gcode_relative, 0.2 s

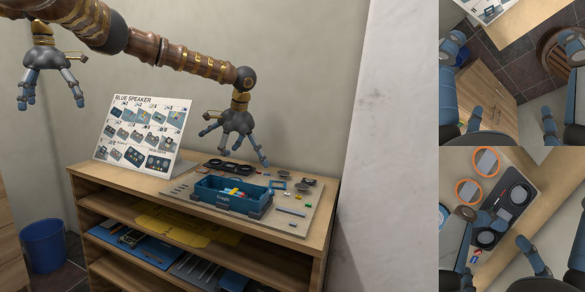R 825 -279 72, 19 19 -96, 95 -30 13, 26, tips 0 -23 163, 146 0 158, 0 23 163, -146 0 157. L 610 297 262, 0 0 -100, 0 -100 0, 195, tips 0 110 179, 110 0 179, 0 -110 179, -110 0 179. Camera -52 -509 373, 91 29 -29, 30 -95 1

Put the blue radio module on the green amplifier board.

T1 G91 G1 X3.8 Y1.6 Z-2.0 A0.6 B-0.2 C-1.6 S26.1
